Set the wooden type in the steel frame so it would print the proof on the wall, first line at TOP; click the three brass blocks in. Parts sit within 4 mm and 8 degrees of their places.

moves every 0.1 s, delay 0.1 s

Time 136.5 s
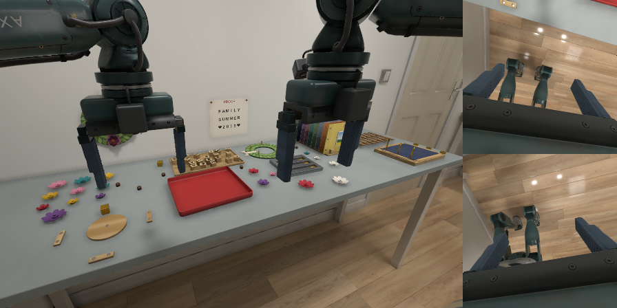C523 R532539319500600499592500540110e598495285 L465544324500600501592500540110e419503266 E476523

hold
R500497500 L500497500
R500490500e500491500 L500490500e500491500
R500482500e500482500 L500482500e500482500
R500477500e500478500 L500477500e500478500
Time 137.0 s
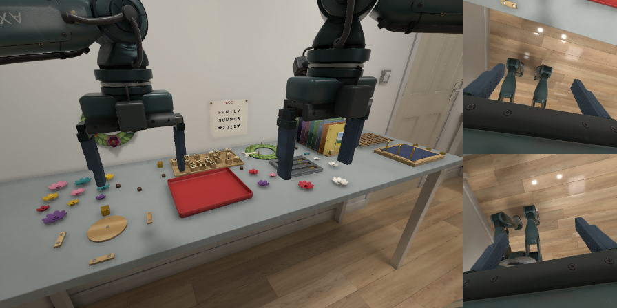C523 R532538319500600499592500540110e597495285 L465543325500600501592500540110e419503265 E476523

R500476500e499478499 L500476500e501478500
R500478500e499479499 L500477500e501479500
R500483500e501481500 L500483500e499481500
R500490500e502486502 L500491500e498485501
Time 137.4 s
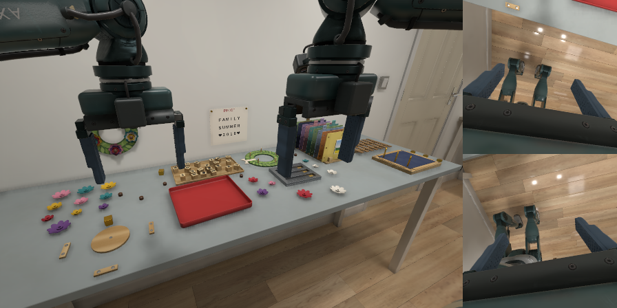C523 R532538319500600499592500540110e597495285 L465542325500600501592500540110e419502266 E476523

Re501494501
hold
R500500500
hold
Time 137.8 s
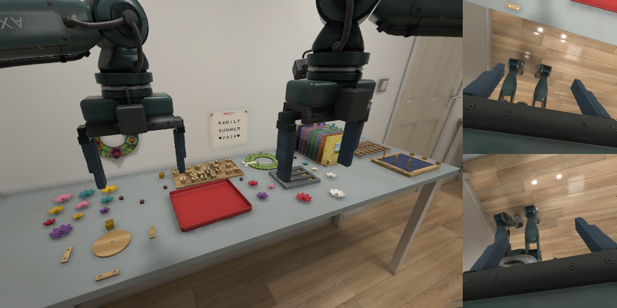C523 R532539319500600499592500540110e598495285 L465544324500600501592500540110e419503266 E476523

hold
B501499499
B504496497
B509492494
B514488491
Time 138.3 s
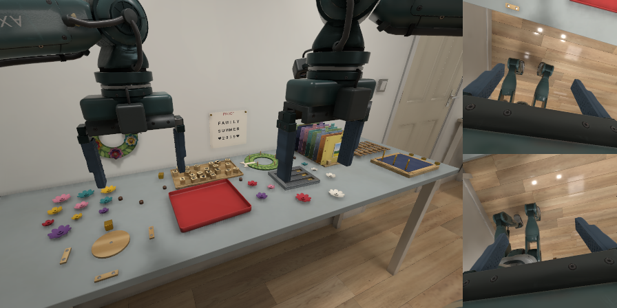C523 R532539319500600499592500540110e598495286 L465543325500600501592499540110e419503267 E476523

B518485489
B522481486
B526478484
B529474481
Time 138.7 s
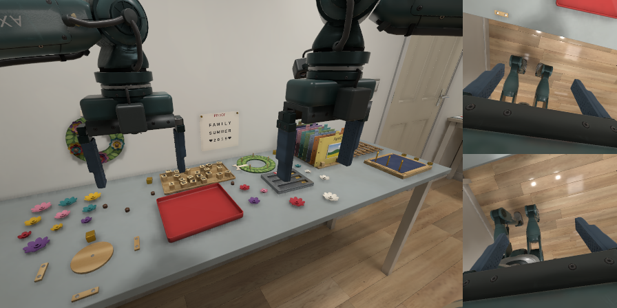C523 R532539319500600499592500540110e599495287 L465543325500600501592499540110e420503268 E476523

B532472479
B535469477
B537467476
B539465475
